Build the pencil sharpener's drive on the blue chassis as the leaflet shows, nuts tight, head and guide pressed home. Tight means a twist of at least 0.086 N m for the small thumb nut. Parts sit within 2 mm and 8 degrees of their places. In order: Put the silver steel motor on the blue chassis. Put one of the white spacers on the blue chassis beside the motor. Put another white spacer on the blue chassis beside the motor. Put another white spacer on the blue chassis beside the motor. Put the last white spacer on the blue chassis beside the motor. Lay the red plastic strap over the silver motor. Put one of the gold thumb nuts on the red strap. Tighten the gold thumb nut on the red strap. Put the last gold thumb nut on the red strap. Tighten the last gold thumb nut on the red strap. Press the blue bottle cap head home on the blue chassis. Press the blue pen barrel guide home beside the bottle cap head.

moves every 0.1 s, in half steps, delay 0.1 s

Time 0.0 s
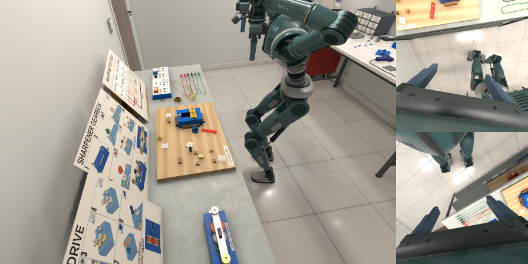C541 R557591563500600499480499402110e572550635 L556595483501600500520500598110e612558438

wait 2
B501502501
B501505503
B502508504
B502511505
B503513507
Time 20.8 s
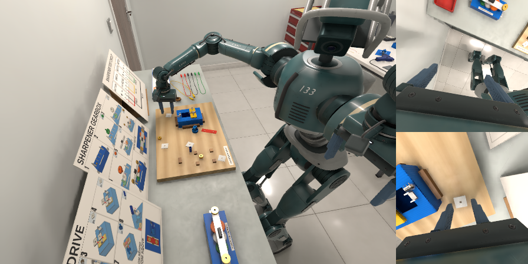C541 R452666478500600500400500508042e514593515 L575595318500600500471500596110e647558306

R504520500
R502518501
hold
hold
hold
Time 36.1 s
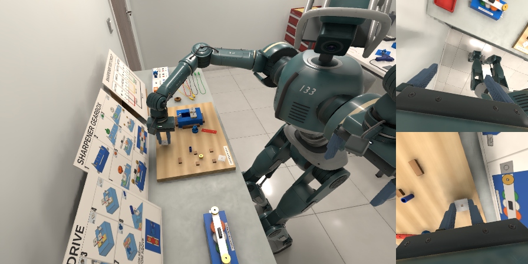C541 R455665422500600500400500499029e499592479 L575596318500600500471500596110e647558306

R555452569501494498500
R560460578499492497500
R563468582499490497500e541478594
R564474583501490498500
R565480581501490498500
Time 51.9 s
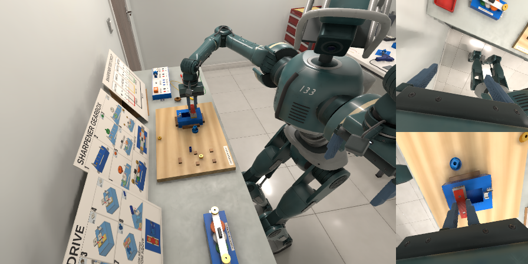C541 R486653466500600499401499485019e526590528 L575595318500600500471500596110e647558306

R500508500e497494496
R500508500
R500510500
R500510500
R500508500
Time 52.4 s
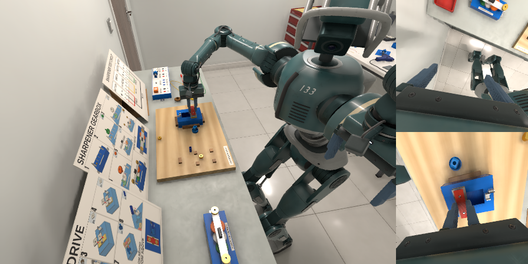C541 R486655466499600499401499485019e526589528 L575596318500600500471500596110e647558306

R500506500
hold
R500500500500500500510
R500500500500500500509
hold
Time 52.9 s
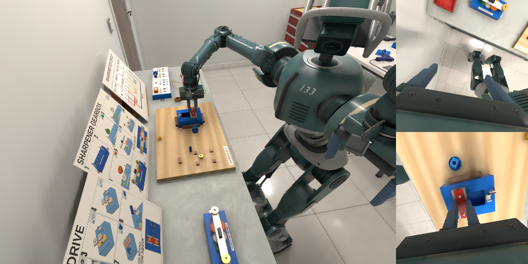C541 R486657466499600499401499485019e526590528 L575595318500600500471500596110e647558306

hold
hold
hold
R495482496
R486466487500498500500
R461470466500482500500
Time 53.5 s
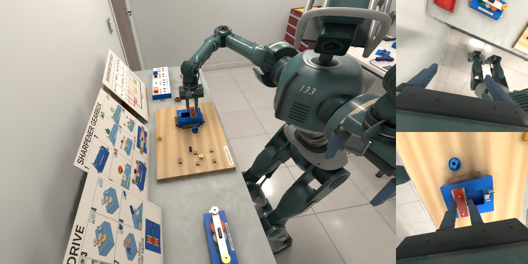C541 R485654465499600499401499485028e526589528 L575595318500600500471500596110e647558306

R440486446503466499503
R427504435503454499500
R422512431500448500500e440490417
R422520431500444500500e445498413
R424524432499444502500e450506411
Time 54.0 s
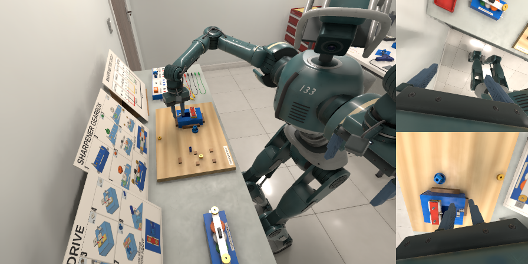C541 R468653450501600500413500450031e513585512 L575596318500600500471500596110e647558306

R428530434499446502500
R431530440499450502500
R440530449501456503500
R453530459501464503500
R468528473499480502500
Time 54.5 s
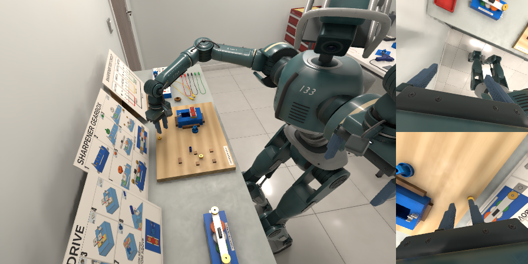C541 R450661435500600500444500417031e501590489 L575595318500600500471500596110e647558306

R482522487499492502500
R492512494
hold
R500502500
hold
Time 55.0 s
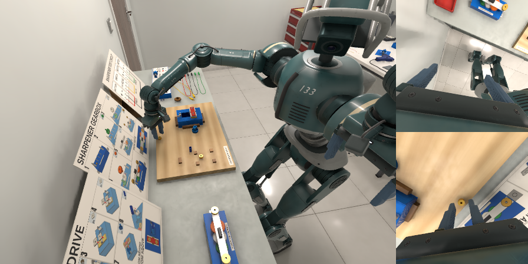C541 R447664432500600500449500414031e499594482 L575595318500600500471500596110e647558306

hold
hold
R499512502
R499524502
R499528502
R500520500
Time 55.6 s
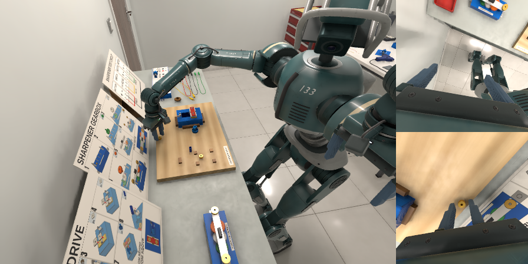C541 R447668432500600500449500414031e499595483 L575595318500600500471500596110e647558306

R502512501
hold
hold
hold
R498500499500500500480
hold
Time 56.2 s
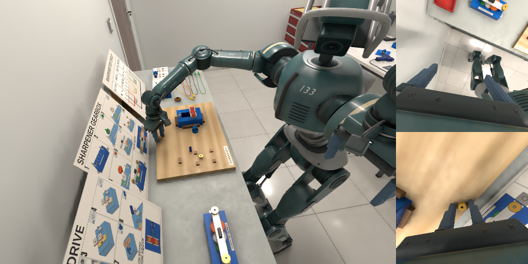C541 R447670432500600500449500414031e499596482 L575595318500600500471500596110e647558306

hold
hold
hold
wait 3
R505478503
R512458508500496500500
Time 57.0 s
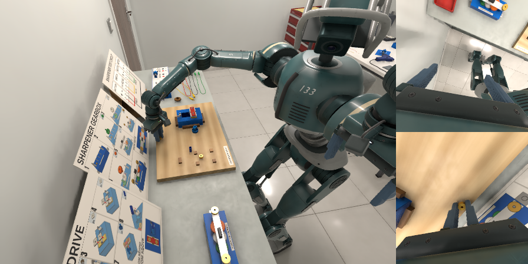C541 R447670432500600500449500414017e499596482 L575595318500600500471500596110e647558306

R531448524500480500500
R552448539501460498500
R567452550501440498500
R576460555501428498500e537472585
R579468556501422498500
